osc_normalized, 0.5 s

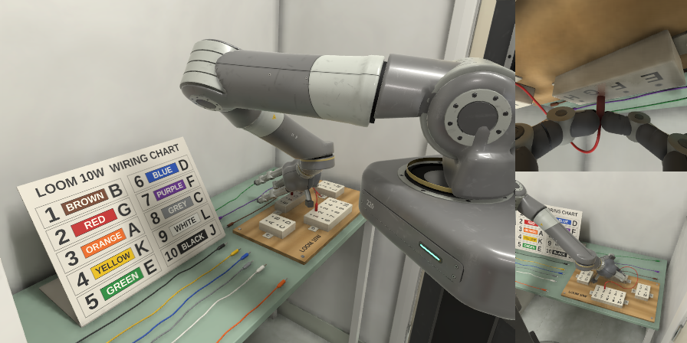R 50 -619 59, -6 -73 -68, 100 -9 0, 1, tips 0 -14 157, 30 106 171, 0 10 159, -30 107 170. Base. Camera 464 377 562, -27 -88 -38, -96 29 1

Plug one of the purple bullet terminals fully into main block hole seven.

[0.003, -0.002, 0.197, 0.066, -0.014, 0.112, 0.81, 0.000, -0.031, 0.014, 0.000, 0.059, -0.047, 0.000, 0.042, 0.019, 0.000, 0.034, -0.035, 0.000, 0.000, 0.000]
